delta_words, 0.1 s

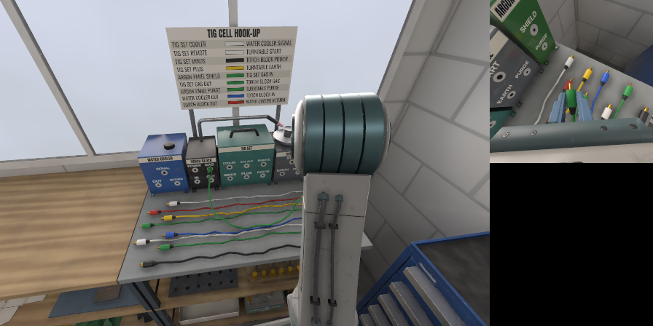R 269 520 577, 36 85 39, 68 5 -74, 17. Base. Head -11 37. Camera 654, 0 60 80, 100 0 0

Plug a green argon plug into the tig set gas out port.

R left 36 up 26 near 46 tipnear 1 ccw 12 tipright 1 close 17 B500500500
